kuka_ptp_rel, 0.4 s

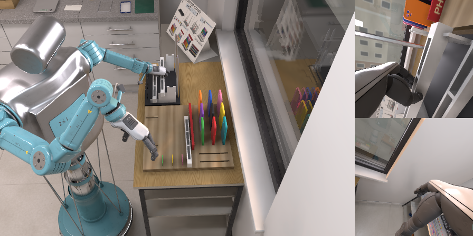R joints 96 6 -42 76 42 -115 44, 539 -72 607, 0 0 -100, 100 0 0, 96, tips 15 -12 123, 21 106 124, 4 106 125. L joints -54 29 39 93 -12 -25 39, 71 713 109, -19 55 -81, -85 -51 -15, 17, tips 15 -29 124, 21 -61 126, 5 -62 125. Torso joints 460. Base. Camera 989 -552 1466, -36 56 -75, 84 54 0

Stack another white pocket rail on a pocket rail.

R: PTP_REL {A1 0.07, A2 -0.12, A3 -0.06, A4 -0.15, A5 -0.03, A6 0.04, A7 0.01}
L: PTP_REL {A1 0.46, A2 0.89, A3 -0.76, A4 -1.23, A5 0.41, A6 0.04, A7 0.10}
L: GRIP(1.8)
